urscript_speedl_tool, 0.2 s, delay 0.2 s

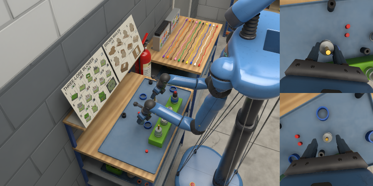R 95 1449 1400, -27 94 21, 62 0 78, 62. L -13 1450 1158, -26 94 23, 68 0 74, 44. Base. Camera 1557, -1 71 70, 100 2 0

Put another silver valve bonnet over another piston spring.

speedl(in_tool([0.000, 0.000, 0.000, 0.00, 0.00, 0.00]), a=5) # right
rq_move(87) # right
speedl(in_tool([-0.093, 0.148, -0.163, -0.13, -0.02, 0.25]), a=5) # left
rq_move(151) # left
set_base([0.000, 0.000, 0.00])
